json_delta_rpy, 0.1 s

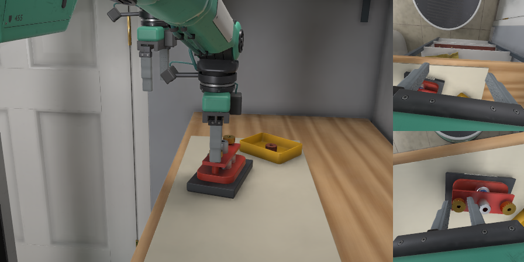R 483 -15 86, 0 0 -100, -15 99 0, 34. L 313 151 181, 0 0 -100, 0 100 0, 110. Camera 621 -777 382, -21 93 -31, 97 23 1

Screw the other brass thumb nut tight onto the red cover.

{"right": {"position": {"x": 0.1, "y": -0.3, "z": 0.0}, "rotation": {"roll": 0.0, "pitch": 0.0, "yaw": 11.1}}}
